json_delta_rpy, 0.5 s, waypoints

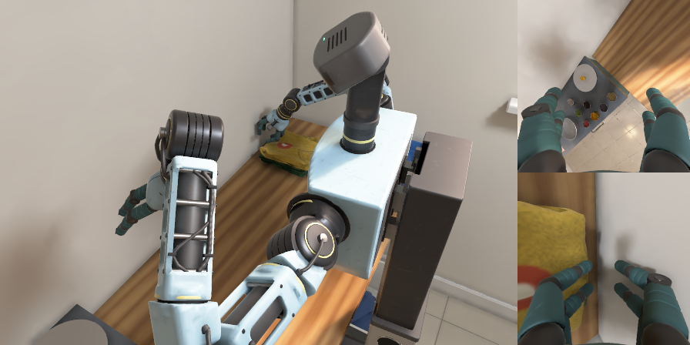R 529 -542 89, 55 -4 -83, 83 -5 55, 29, tips 19 -23 131, 19 23 131, -19 23 131, -19 -23 131. L 298 311 491, 42 3 -91, -75 -56 -37, 112, tips 19 66 131, 19 -66 131, -19 -66 131, -19 67 131. Base. Camera -82 653 987, 37 -68 -63, -89 -45 -4

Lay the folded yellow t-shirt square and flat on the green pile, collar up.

{"right": {"position": {"x": -17.9, "y": 2.2, "z": 35.0}, "rotation": {"roll": 0.6, "pitch": 3.6, "yaw": 0.4}, "grip": 0.70, "thumb": {"thumb_x": 0.0, "thumb_y": -30.0, "thumb_z": 0.0}, "index": {"index_x": 0.0, "index_y": 29.8, "index_z": 0.0}, "middle": {"middle_x": 0.0, "middle_y": 29.8, "middle_z": 0.0}, "ring": {"ring_x": 0.0, "ring_y": -29.8, "ring_z": 0.0}}, "left": {"position": {"x": 0.0, "y": 0.2, "z": 0.0}, "rotation": {"roll": -0.1, "pitch": 0.0, "yaw": 0.0}, "thumb": {"thumb_x": 0.0, "thumb_y": 0.2, "thumb_z": -0.1}, "index": {"index_x": 0.0, "index_y": -0.2, "index_z": 0.3}, "middle": {"middle_x": 0.0, "middle_y": 0.6, "middle_z": 0.3}, "ring": {"ring_x": 0.0, "ring_y": -0.1, "ring_z": 0.1}}, "base": {"forward": 0.2, "left": 0.1, "turn_left": 0.0}}
